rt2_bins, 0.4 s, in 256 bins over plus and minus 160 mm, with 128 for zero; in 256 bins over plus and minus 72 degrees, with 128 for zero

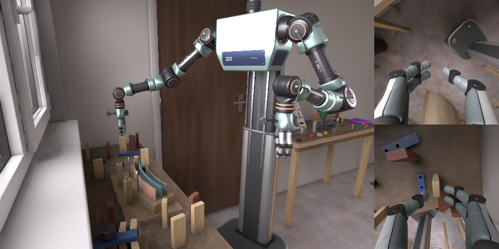R 437 -619 931, -1 0 -100, -54 -84 1, 29, tips 0 -23 146, 12 23 147, -12 23 147. L 305 298 1018, 0 0 -100, -75 -66 1, 23, tips 0 21 145, 12 -19 146, -12 -19 146. Base. Camera 1084 635 1320, -67 -70 -25, -72 69 -1

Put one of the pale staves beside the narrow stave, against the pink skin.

0 128 128 109 128 128 128 205 128 131 127 128 126 128 128 126 128 128 128 128 128 128 128 206 128 128 128 128 128 128 128 128 128 128 128 128
